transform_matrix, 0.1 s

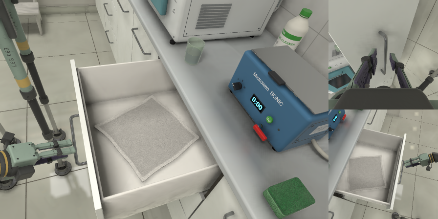R 470 260 764, -30 81 -50, 0 -53 -85, 34. Camera 860 339 1380, -58 33 -75, 34 93 14
matrix: 0.955 0.003 -0.295 0.470 0.252 -0.527 0.811 0.260 -0.153 -0.850 -0.504 0.764; gripper: 0.034

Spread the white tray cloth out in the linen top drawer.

matrix: 0.964 0.030 -0.266 0.465 0.224 -0.636 0.739 0.259 -0.147 -0.771 -0.619 0.803
